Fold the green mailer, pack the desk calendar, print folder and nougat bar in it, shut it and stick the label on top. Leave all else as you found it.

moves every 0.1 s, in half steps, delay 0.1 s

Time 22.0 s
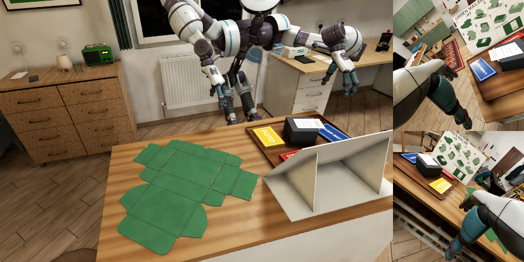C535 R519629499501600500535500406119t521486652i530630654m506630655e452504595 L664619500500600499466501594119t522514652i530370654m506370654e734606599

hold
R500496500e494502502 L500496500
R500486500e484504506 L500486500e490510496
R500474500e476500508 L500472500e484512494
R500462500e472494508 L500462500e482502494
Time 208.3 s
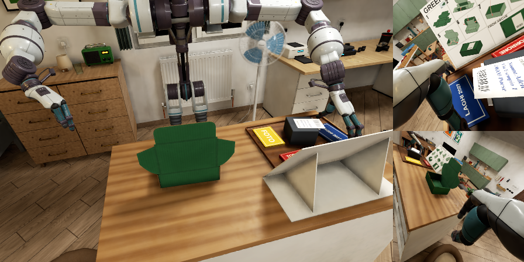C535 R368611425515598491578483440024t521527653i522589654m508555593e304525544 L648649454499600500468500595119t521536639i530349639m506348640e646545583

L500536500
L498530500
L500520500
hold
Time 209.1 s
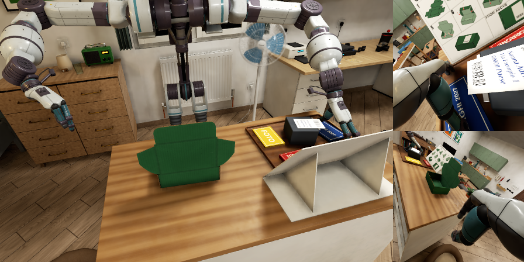C535 R368612425515598491578483440024t521527653i522589654m508555593e304525544 L648656454499600502468497595119t521539637i530349639m506348640e645550580

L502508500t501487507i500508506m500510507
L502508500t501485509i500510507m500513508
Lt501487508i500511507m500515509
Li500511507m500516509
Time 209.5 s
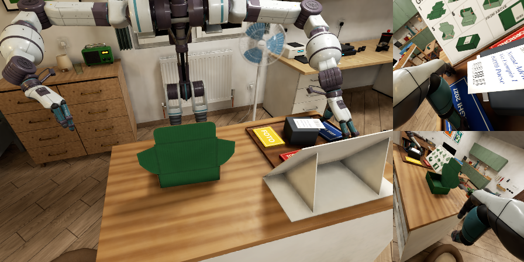C535 R368612425515598491578482440024t521527653i522589654m508555593e304525544 L648655454500600500468500595119t521535640i530360648m506354647e645550581

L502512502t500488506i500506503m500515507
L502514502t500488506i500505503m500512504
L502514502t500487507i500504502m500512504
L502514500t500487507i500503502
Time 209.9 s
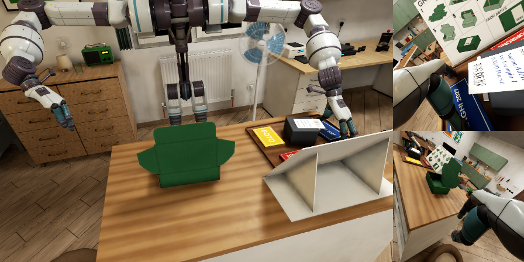C535 R368612425515598491578482440024t521527653i522589654m508555593e304525544 L648654454500600500468500595119t521530643i530367652m506360651e645549581

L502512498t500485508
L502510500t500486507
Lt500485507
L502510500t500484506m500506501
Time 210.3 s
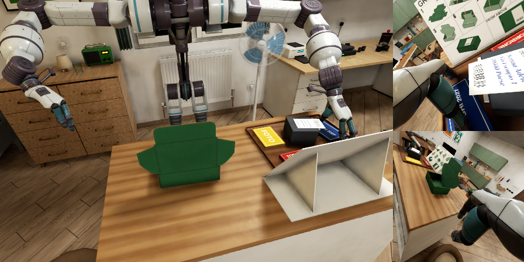C535 R368612425515598491578482440024t521527653i522589654m508555593e304525544 L647653454500600500467500595119t521529646i530371654m506364653e646549581

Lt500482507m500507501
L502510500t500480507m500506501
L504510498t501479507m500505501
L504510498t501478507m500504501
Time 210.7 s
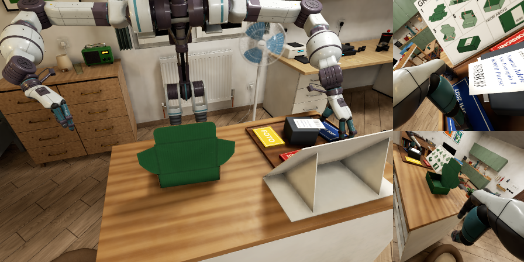C535 R368611425515598491578482440024t521527653i522589654m508555593e304525544 L647653454499600501467499595119t521523648i530372654m506369654e646549581

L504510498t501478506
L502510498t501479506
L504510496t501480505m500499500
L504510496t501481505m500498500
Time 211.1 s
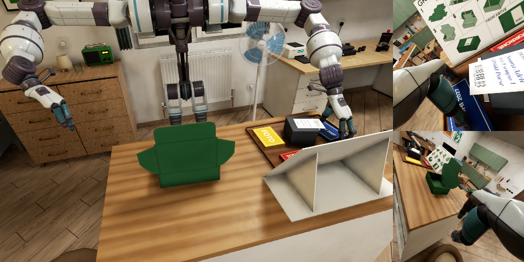C535 R368611425515598491578482440024t521527653i522589654m508555593e304525544 L647652455499600502468498595119t521516651i530372654m506372655e646548581

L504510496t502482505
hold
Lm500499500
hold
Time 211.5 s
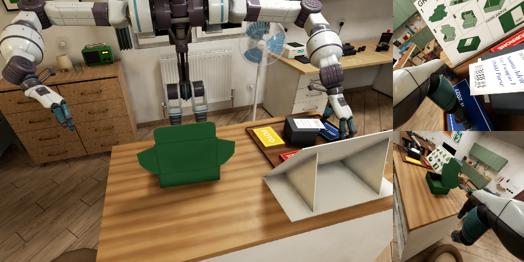C535 R368611425515598491578482440024t521527653i522589654m508555593e304525544 L647652454499600502468498595119t521512652i530372654m506370655e646548582

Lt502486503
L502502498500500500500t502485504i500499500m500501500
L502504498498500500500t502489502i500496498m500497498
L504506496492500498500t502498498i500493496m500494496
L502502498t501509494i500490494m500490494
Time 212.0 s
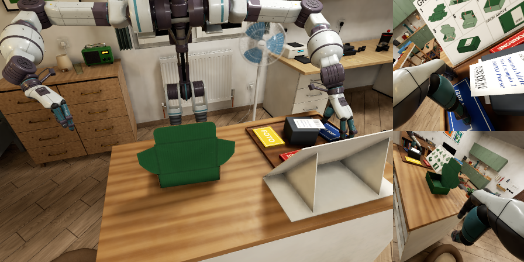C535 R368611425515598491578482440024t521527653i522589654m508555593e304525544 L647651454498600503468497595117t522506654i530370653m506368653e646548581

L502494500t500513493i500489493m500489494
L500488502t501522490i500489493m500489493
L500484502498498498500t505521491i500489492m500490492
L498488506t502517493i500492494m500492494
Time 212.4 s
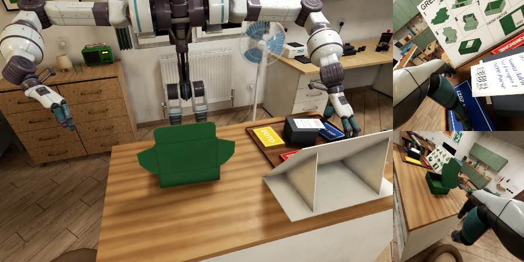C535 R368611425515598491578482440024t521527653i522589654m508555593e304525544 L648650454499600500468500595119t523525644i530356644m506355645e646547582

L498490508t496509495i500495496
L498494512t495503497
L496498514498500500500
L496502518
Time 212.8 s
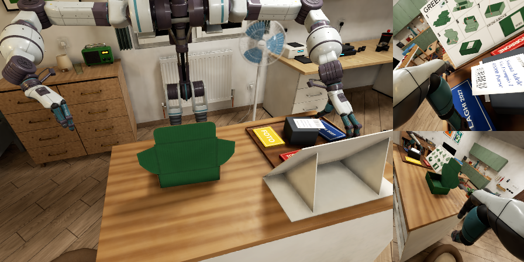C535 R368611425515598491578482440024t521527653i522589654m508555593e304525544 L647648456500600500467500594119t521536639i530349639m506349640e646544584

L494504518
L494504518
L496504516498500500500
L496506516
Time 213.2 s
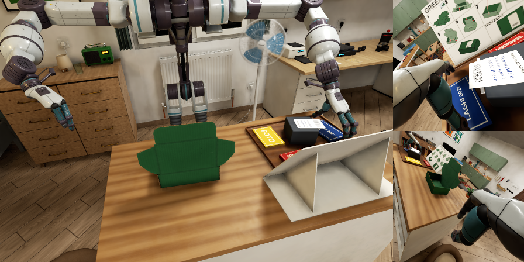C535 R368611425515598491578482440024t521527653i522589654m508555593e304525544 L646648459500600499467501594119t521536639i530349639m506348640e646541586

L496506516
L496504512500498498500
L498502508
L498502504500500500500
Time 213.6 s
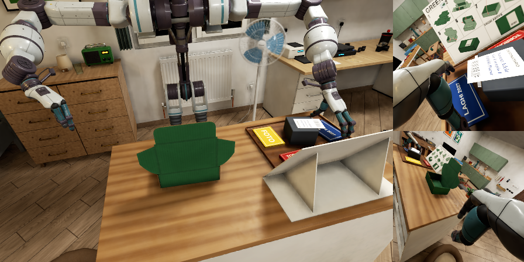C535 R368611425515598491578482440024t521527653i522589654m508555593e304525544 L645649462501600498466503594119t521536639i530349639m506348640e646539588

hold
hold
L500512500
L500522500
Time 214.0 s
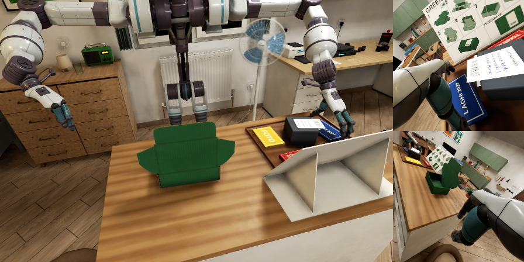C535 R368611425515598491578483440024t521527653i522589654m508555593e304525544 L645649462501600498466503594119t521536639i530349639m506348640e646539588

L500530500500498500500
L502530498
L500530500
L500526500
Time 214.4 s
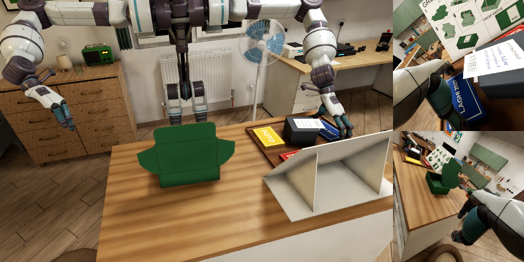C535 R368611425515598491578483440024t521527653i522589654m508555593e304525544 L645655462501600498465503594119t521536639i530349639m506348640e646542586

hold
L500504500
Lt500499501m500501500
hold
Lt500498502i500502502m500503502
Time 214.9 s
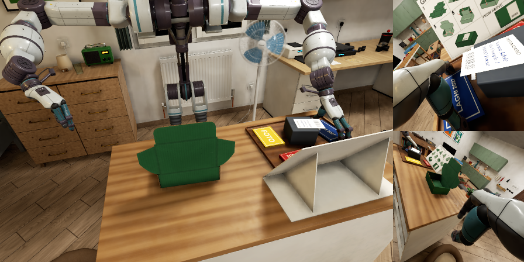C535 R368611425515598491578483440024t521527653i522589654m508555593e304525544 L645657462501600498465502594119t521537638i530349639m506348640e646544585

L500506500t500494503i500506504m500506505
L500508502t500490506i500509507m500510508
Lt500487507i500510507m500513508
Li500510507m500516509
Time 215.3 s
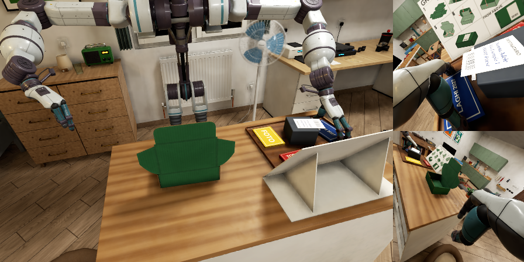C535 R368611425515598491578482440024t521527653i522589654m508555593e304525544 L645656462501600497465503594119t521534640i530356645m506349644e646544586

Li500511507m500518509
L500514502t501499502i500502501m500512505
L500514504t501500500i500504501m501507500
Lt500494502i500507501m501508499
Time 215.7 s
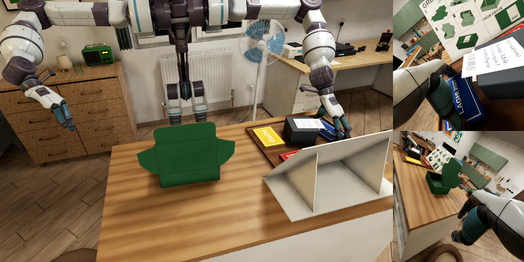C535 R368612425515598491578483440024t521527653i522589654m508555593e304525544 L645656461502600496466505594119t521532643i530361649m505354648e646543586

L500512504t500489504i500510503m500509501
L500510504
L500508502t500488504i500515505m500511504
Lm500511505
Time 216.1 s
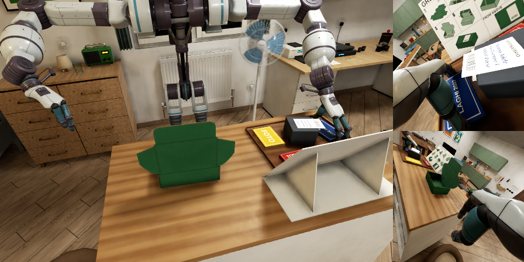C535 R368612425515598491578482440024t521527653i522589654m508555593e304525544 L645656462501600497466503594119t521527644i530361648m506357647e646543586

hold
hold
hold
hold
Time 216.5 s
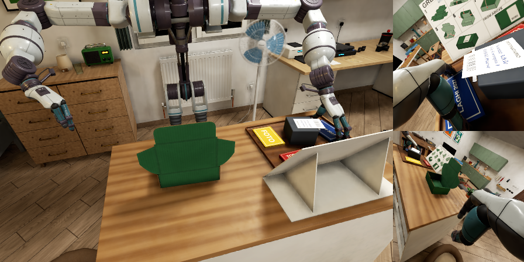C535 R368611425515598491578482440024t521527653i522589654m508555593e304525544 L645655462502600496465504594119t522526645i531360648m506359649e646543586

hold
L500510504t499492503i498516506
hold
hold
